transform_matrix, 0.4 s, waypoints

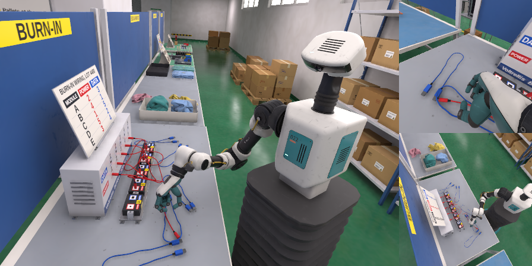R 401 -246 924, -1 43 -90, 97 -20 -11, 10, tips 17 29 106, 18 65 108, 6 43 75, -10 40 66, -22 39 60. Base. Camera 734 376 1619, -52 -73 -44, -84 54 8
matrix: 0.224 0.975 -0.012 0.401 0.880 -0.197 0.432 -0.246 0.418 -0.107 -0.902 0.924; gripper: 0.010; thumb: 0.017 0.029 0.106; index: 0.018 0.065 0.108; middle: 0.006 0.043 0.075; ring: -0.010 0.040 0.066; little: -0.022 0.039 0.060
base: 0.000 0.000 0.000

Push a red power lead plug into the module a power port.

matrix: -0.055 0.998 -0.027 0.410 0.864 0.061 0.501 -0.219 0.501 0.004 -0.865 0.885; thumb: 0.017 0.029 0.107; little: -0.021 0.039 0.060
